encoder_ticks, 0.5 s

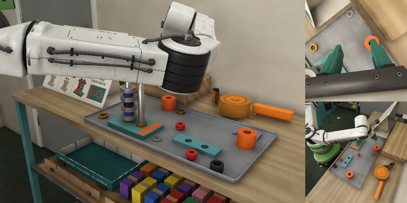R joints 40 80 -82 83 -83 69 -34, 894 145 159, 14 52 -84, 96 -28 -1, 59. Torso joints 406. Camera 248 -585 432, 60 71 -37, 76 -64 0
2500,2955,1120,2990,1104,2838,1658,59,406

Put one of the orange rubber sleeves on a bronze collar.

2442,2886,1085,2841,1070,2770,1579,63,406
